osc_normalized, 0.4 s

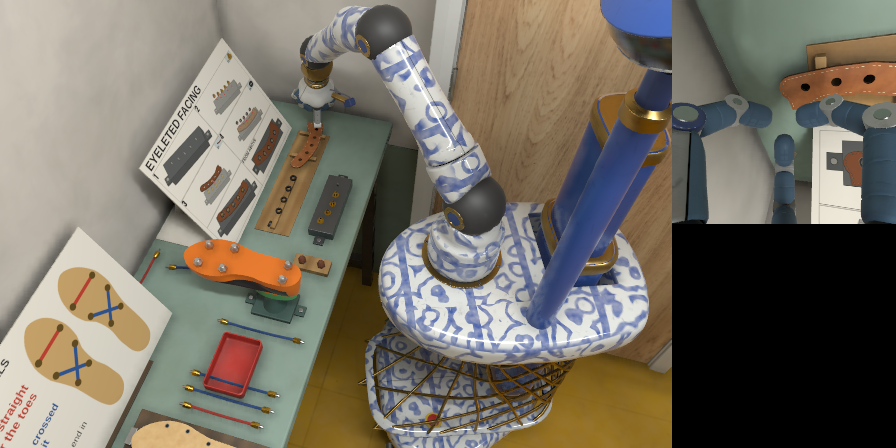R 335 -497 62, 4 -26 -97, 87 48 -9, 23, tips 0 -19 132, 17 10 133, -17 10 133. Base. Camera 328 662 1178, -1 -58 -81, -100 7 -3

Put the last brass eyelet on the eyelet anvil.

[0.284, -0.172, -0.056, 0.314, 0.118, 0.013, 0.67, 0.000, 0.000, 0.000, 0.000, 0.000, 0.000, 0.000, 0.000, 0.000, 0.000, 0.000, 0.000]
